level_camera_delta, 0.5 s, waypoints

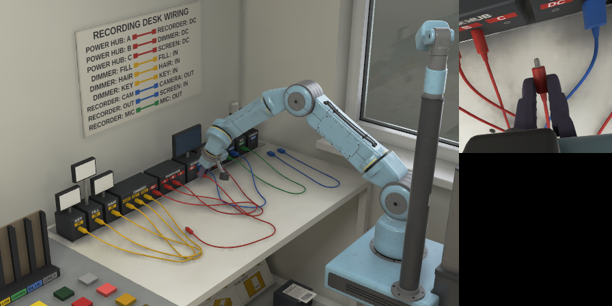R -88 1083 2211, -34 89 29, 64 0 77, 12. Base. Camera 1155, 0 41 91, 100 -1 0

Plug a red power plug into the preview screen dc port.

R492523545500499500488 B500500500
